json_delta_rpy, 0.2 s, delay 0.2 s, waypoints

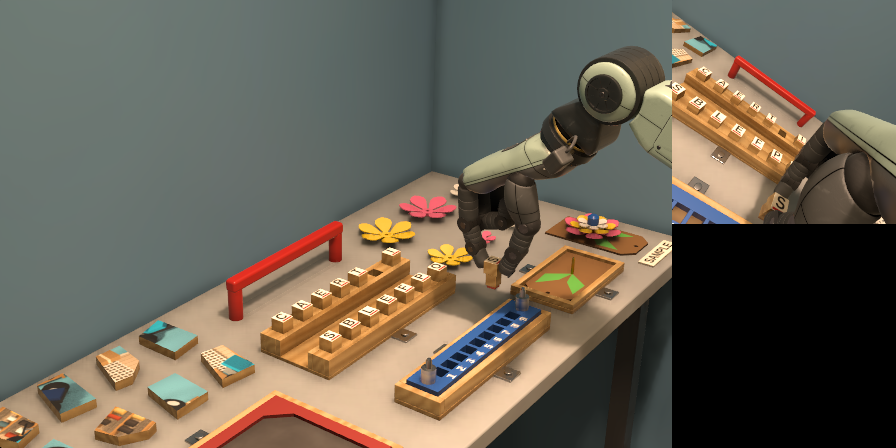R 531 102 95, 1 0 -100, 98 18 1, 4, tips 20 39 148, 21 71 150, 8 53 77, -13 50 69. Camera -258 982 670, 71 -57 -41, -63 -77 0

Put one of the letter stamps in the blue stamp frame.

{"arm": {"position": {"x": -22.6, "y": -5.9, "z": -7.9}, "rotation": {"roll": -0.1, "pitch": 0.6, "yaw": -0.4}, "grip": 0.00, "thumb": {"thumb_x": 1.0, "thumb_y": 8.8, "thumb_z": -2.3}, "index": {"index_x": 1.3, "index_y": -8.3, "index_z": -2.4}, "middle": {"middle_x": -0.1, "middle_y": 0.4, "middle_z": -0.6}, "ring": {"ring_x": 0.0, "ring_y": -0.4, "ring_z": 0.7}}}
